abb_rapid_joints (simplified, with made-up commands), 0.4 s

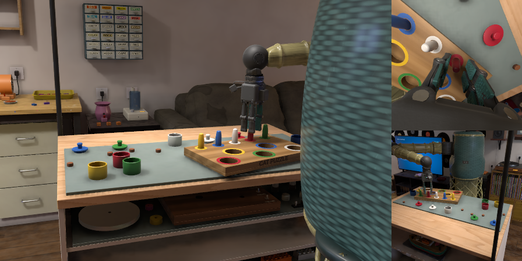R joints 94 61 80 120 89 84 -137, 634 -266 89, 0 0 -100, 27 -96 0, 35. Torso joints 611. Camera -240 675 380, 76 -61 -24, -62 -79 2
MoveAbsJ [94.2,60.6,80.4,119.9,88.6,83.6,-136.7], v10, fine, tool0;
g_MoveTo 35.5;
Set_torso [611.3];

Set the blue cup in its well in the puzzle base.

MoveAbsJ [96.6,65.9,83.6,121.8,92.2,88.3,-138.0], v200, fine, tool0;
g_MoveTo 65.5;
Set_torso [614.9];
